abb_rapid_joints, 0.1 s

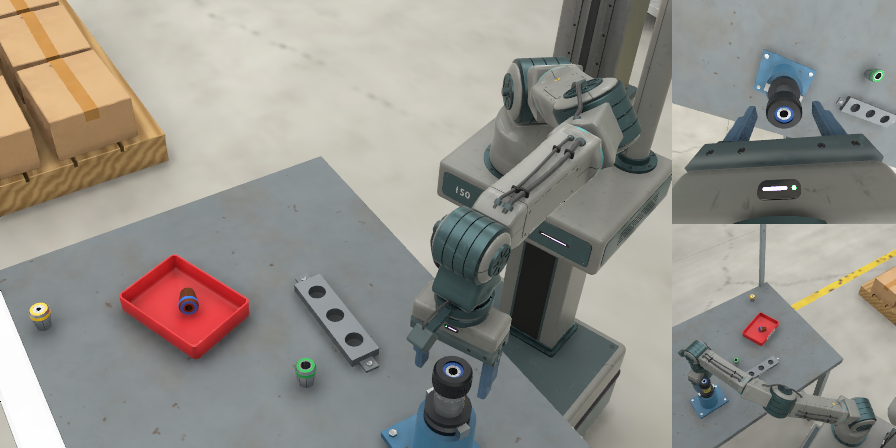R joints -45 60 -65 52 52 91 173, 671 243 197, 0 0 -100, 12 -99 0, 80. Torso joints 512. Base. Camera 1307 595 1096, -56 -48 -67, -65 76 0
MoveAbsJ [-45.2,60.0,-65.2,51.8,51.8,91.3,172.9], vmax, fine, tool0;
g_MoveTo 79.5;
Set_torso [512.4];
Set_base [0.0,0.0,0.0];

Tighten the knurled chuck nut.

MoveAbsJ [-46.2,58.3,-67.5,52.8,53.6,91.4,170.4], vmax, fine, tool0;
Set_torso [511.3];
Set_base [0.2,0.0,0.0];
